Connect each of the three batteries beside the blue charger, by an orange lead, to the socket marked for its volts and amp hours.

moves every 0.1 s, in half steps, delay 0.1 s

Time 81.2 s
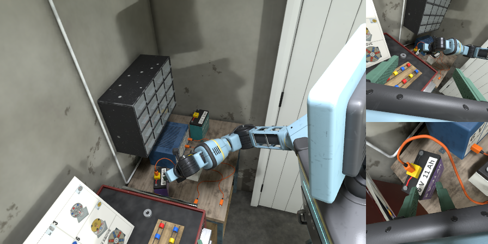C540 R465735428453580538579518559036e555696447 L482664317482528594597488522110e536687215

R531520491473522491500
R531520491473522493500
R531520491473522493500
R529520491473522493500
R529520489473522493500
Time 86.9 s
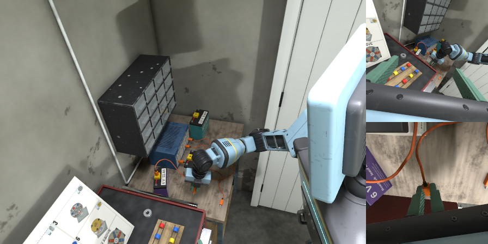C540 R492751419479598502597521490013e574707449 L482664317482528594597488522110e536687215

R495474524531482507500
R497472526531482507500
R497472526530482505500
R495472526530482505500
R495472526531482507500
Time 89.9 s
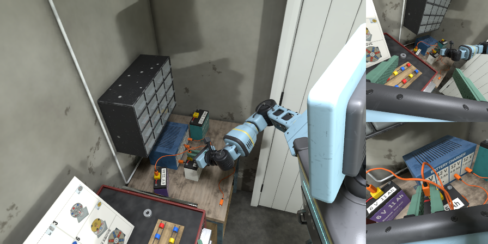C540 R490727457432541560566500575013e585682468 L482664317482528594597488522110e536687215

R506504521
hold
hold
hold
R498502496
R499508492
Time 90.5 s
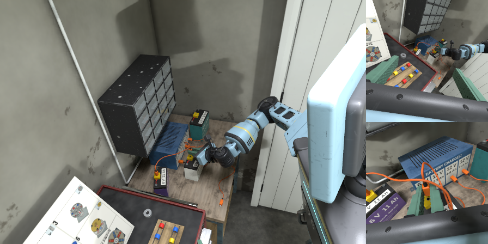C540 R491728460432541560566500575013e587679470 L482664317482528594597488522110e536687215

R499512494
R496512498
R494512499
R494514501
R498516502
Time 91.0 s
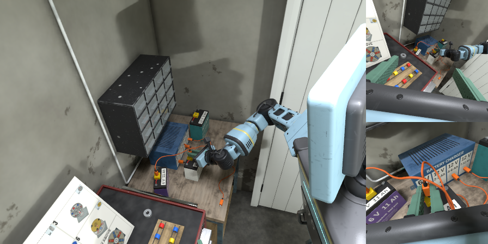C540 R490731459432541560566500575013e586682468 L482664317482528594597488522110e536687215

R498520500
R498524500
R498528502
R498528502
hold
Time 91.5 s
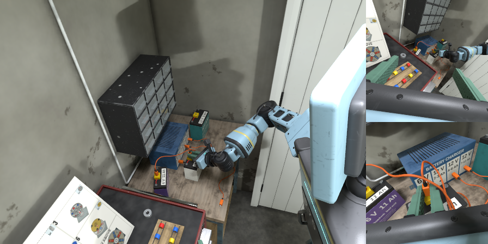C540 R490733459431540561566500575013e586684468 L482664317482528594597488522110e536687215

hold
R498512502
R498504502
R498500502
R498498502
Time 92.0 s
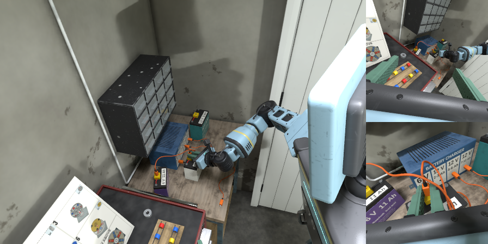C540 R490733459432541560566500575013e586684468 L482664317482528594597488522110e536687215

hold
hold
hold
R498498502500500502511
hold
hold
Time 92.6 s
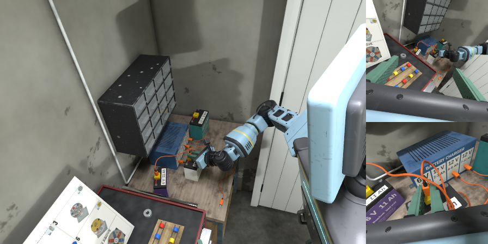C540 R490733459432541560566500575015e586683468 L482664317482528594597488522110e536687215

hold
R504500496
R520490484
R535480470
R547472459
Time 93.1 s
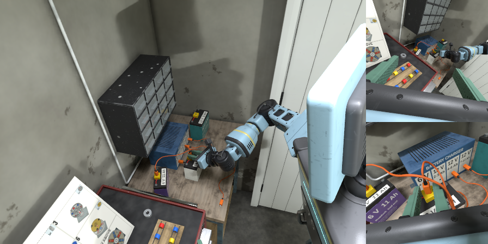C540 R492731457431541560566501575024e586683469 L482664317482528594597488522110e536687215

R551470455496504498500
R542486462484510496500
R529502473472516495512
R523514476467520492500
R521518476467520492500
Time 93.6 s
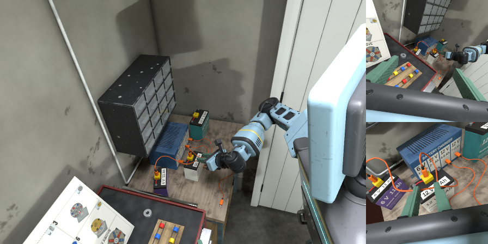C540 R503728447438552559573509568035e588681470 L482664317482528594597488522110e536687215

R521522476468518495500
R521522476468518495500
R521522476468520495500
R521522476467520492500
R519522476467518492500
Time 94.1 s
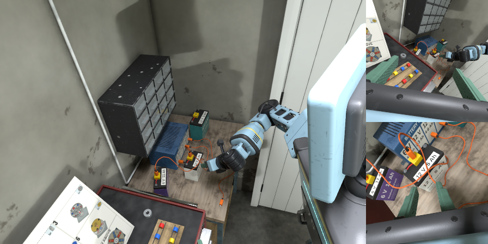C540 R509734440452572550585523548036e588683469 L482664317482528594597488522110e536687215

R519522476468518495500
R521522476468520495500
R519522474467518492500
R519522474467518492500
R519520474468518495500
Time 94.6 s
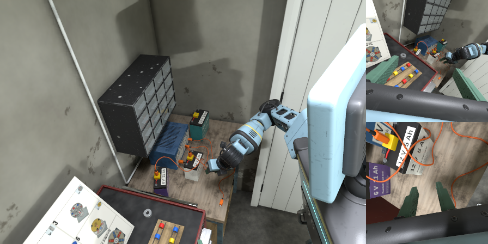C540 R515740433465588532593529524036e589683469 L482664317482528594597488522110e536687215

R519520474468518495500
R519520476468520495500
R519520474467520492500
R519518474467518492500
R519518474466518494500
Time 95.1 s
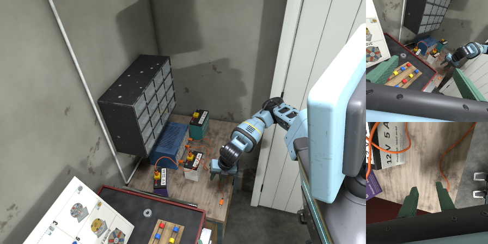C540 R520745426474596509596526497036e592681470 L482664317482528594597488522110e536687215

R517518472468518495500
R515518471468518495500
R515520473466518494500
R515520473466518494500
R511520475468518495500
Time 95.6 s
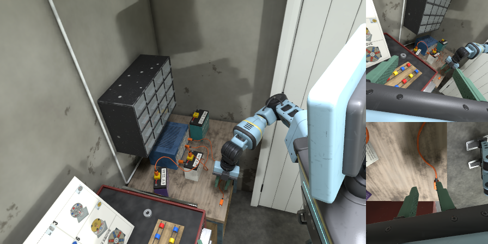C540 R525751419479596483595516472036e596677472 L482664317482528594597488522110e536687215

R509522477469518493500
R506522479469518493500
R502518482474516495500
R499514488482510498500
R499508494490504499500
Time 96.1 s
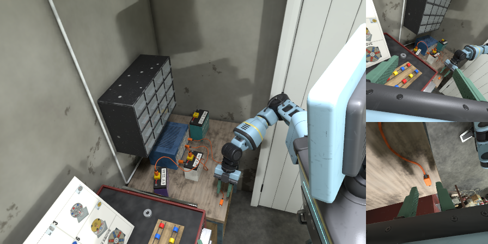C540 R526756413479590461589501455036e599678471 L482664317482528594597488522110e536687215

hold
hold
R495518491
R490534485e492538485
R490538483
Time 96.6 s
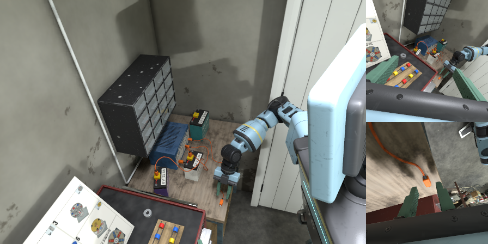C540 R526759411479589459589500454036e599681470 L482664317482528594597488522110e536686215

R490532485
R495524491
R498512498
R500508500500502500500
R500508498
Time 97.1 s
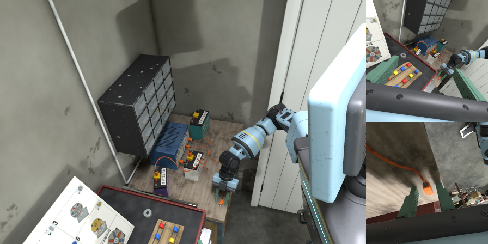C540 R524766409479589459589500454036e597688467 L482664317482528594597488522110e536686215

hold
hold
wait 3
R500502498500500500464
hold
hold
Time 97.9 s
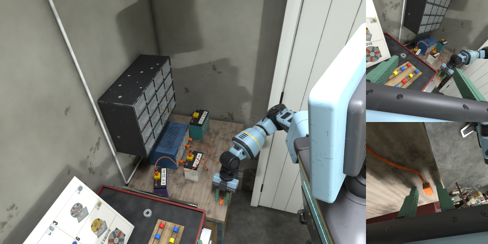C540 R524766409479589459588500453035e597689467 L482664317482528594597488522110e536687215

hold
hold
hold
R500498500
R502478504
R504454515504498500500
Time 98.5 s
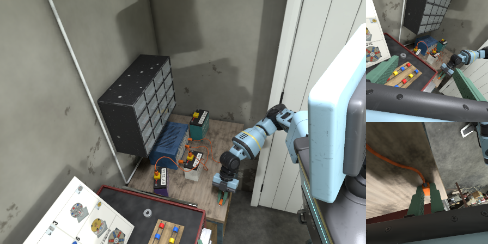C540 R524766408479589459588500453013e597689467 L482664317482528594597488522110e536686215

R512438540516492500500
R517432562528486499500
R520434579532484497500
R521442587532486497500
R518444592534486498500
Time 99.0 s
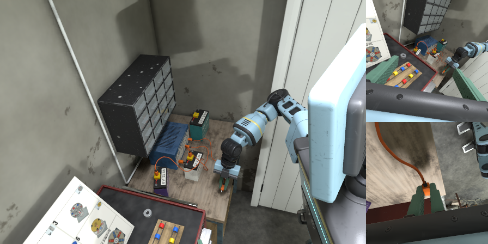C540 R527750421482595474592507462013e598670474 L482664317482528594597488522110e536686215

R516446592534484498500
R512448594532484499500
R512448596532486499500
R508450597534486498500
R505450599534486498500
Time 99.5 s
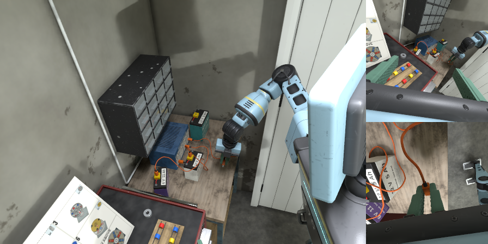C540 R531734447484599503596516479013e599641475 L482664317482528594597488522110e536686215

R499452600534486500500
R495452600534484500500
R491454602534484500500
R485456601534486500500
R479458600534486500500
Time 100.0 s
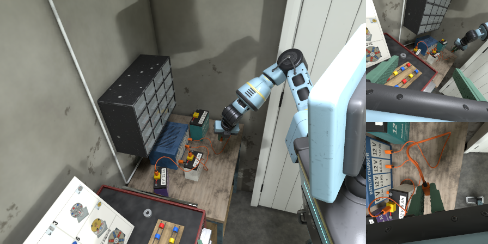C540 R531721475482593532598519499013e600623471 L482664317482528594597488522110e536686215

R471458599534486500500
R461464598534486500500
R453470596534486500500
R442478590534486500500
R435486579532486499500
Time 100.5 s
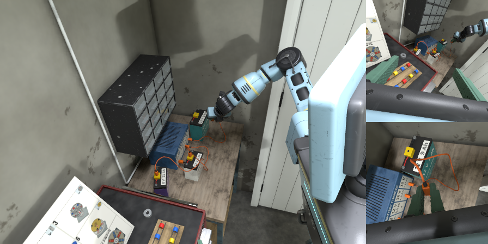C540 R522710503477579557597515518013e597623471 L482664317482528594597488522110e536686215

R443498558526488501500e484574518
R458504538520492502500
R465506528516494502500
R469508527514496500500
R467512529516496500500
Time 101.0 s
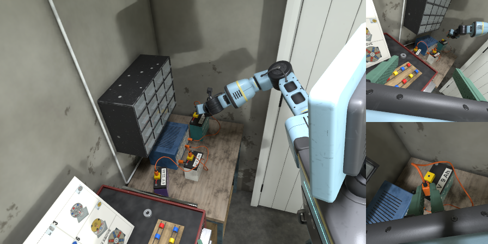C540 R507709517471564571595509531013e592640475 L482664317482528594597488522110e536686215

R459520528518492500500e425476486
R455528527518490500500e412476476 Le498500500
R457530526518492500500e414492473
R463530524516492500500e428508476
R476530521514494500500e446520482
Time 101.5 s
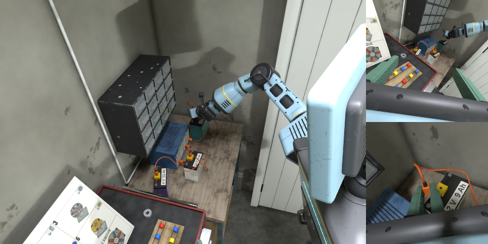C540 R496714525466552579592502538013e572636470 L482664317482528594597488522110e536686215

R489516513508496501500e471510489
hold
hold
hold
R500500500
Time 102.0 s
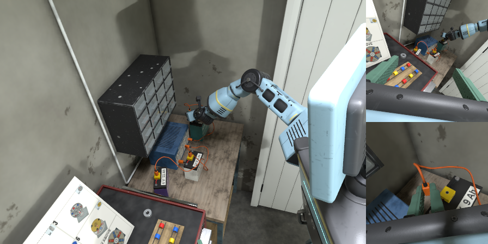C540 R492719528463547580591500542013e565639467 L482664317482528594597488522110e536686215

hold
R508500505
R521502512
R528504519
R532504522
R532504522
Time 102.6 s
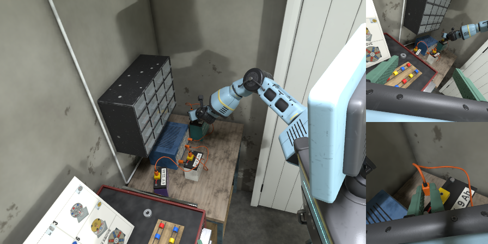C540 R496719530463547580591500541013e568639469 L482664317482528594597488522110e536686215

R526504519
R517502512
hold
hold
hold
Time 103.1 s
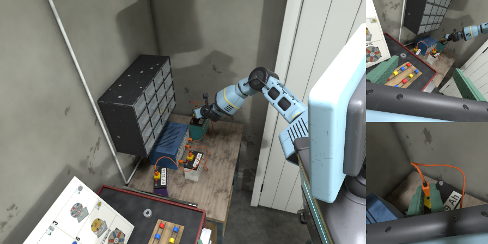C540 R502720534463547580591500542013e574640471 L482664317482528594597488522110e536686215

R498502498
R498504496
R499504494
R497506494
R496508498
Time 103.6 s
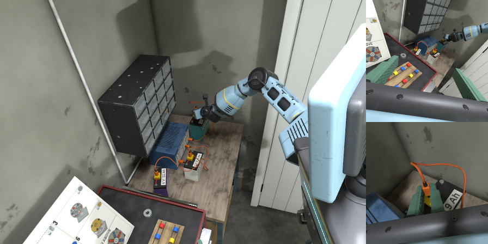C540 R502721533463547581591500541013e573640471 L482664317482528594597488522110e536686215

R496510502
R498512504
R498512504
R498514502
R498520502
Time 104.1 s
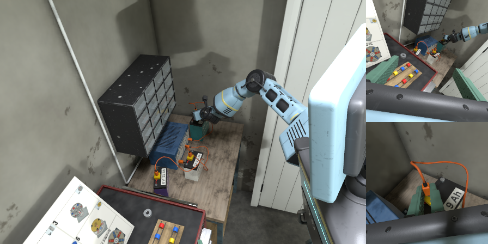C540 R501723534464546581591500541013e570642470 L482664317482528594597488522110e536686215

R498524502
R498528502
hold
hold
hold
R498512504
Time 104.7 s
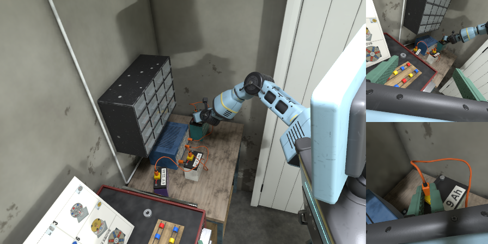C540 R501725533464545582591499541013e568644469 L482664316482528594597488522110e536686215

R498504504
R498502504
R498498502
hold
hold
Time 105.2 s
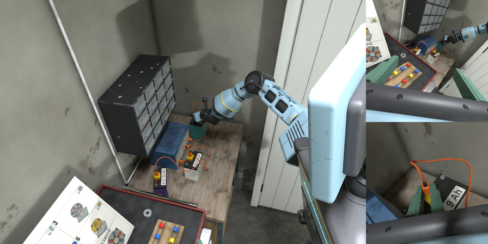C540 R501725534464547580591500541013e569643470 L482664317482528594597488522110e536686215

hold
hold
R498498502502500502513
hold
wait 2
R505494488
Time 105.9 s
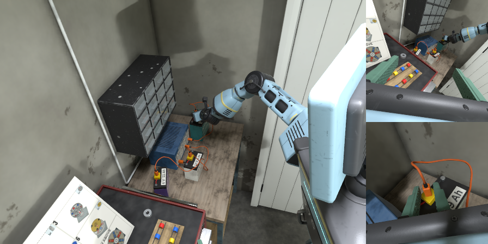C540 R501725534463546581591500541026e569643470 L482664317482528594597488522110e536686215

R514482467
R523474456500498498534e555484516
R529474457500494500500e574498522
R529476459500492500500e569494515 Le498500502
R529478457500490500500e542472505 Le500500500
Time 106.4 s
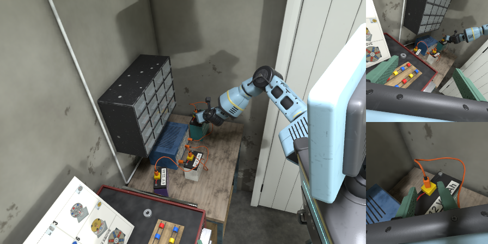C540 R505720526462546580590500543049e581641473 L482664317482528594597488522110e536686215

R533478455500488500500e517442492
R541480454500486500500e509434487
R549480453500486500500e510432483
R558478446500486500500e514430479
R563472440500484500500e522432478
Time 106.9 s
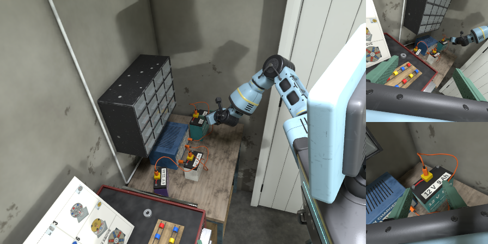C540 R516714513453546575584500554060e588627471 L482664317482528594597488522110e536687215

R554474447500486500500
R536482462500490500500
R518494482
R504498496
hold
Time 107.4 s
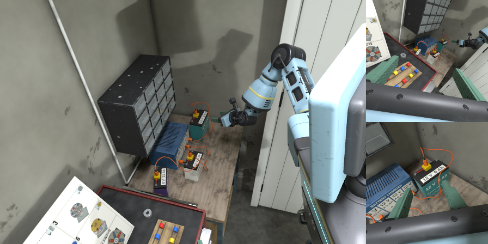C540 R529709502445546569578500562060e592614467 L482664317482528594597488522110e536686215

hold
hold
hold
hold
hold
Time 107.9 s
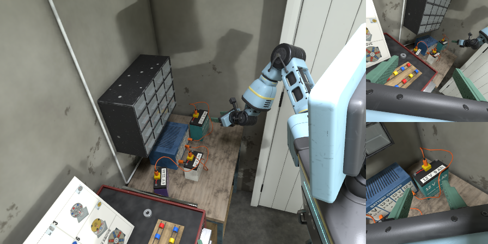C540 R529709502445546570579500562060e592614467 L482664317482528594597488522110e536686215

hold
hold
hold
hold
hold
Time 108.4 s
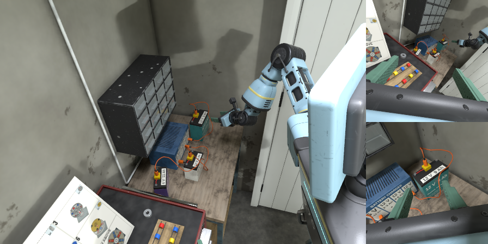C540 R529709502445546570579500562060e592614467 L482664317482528594597488522110e536686215

done
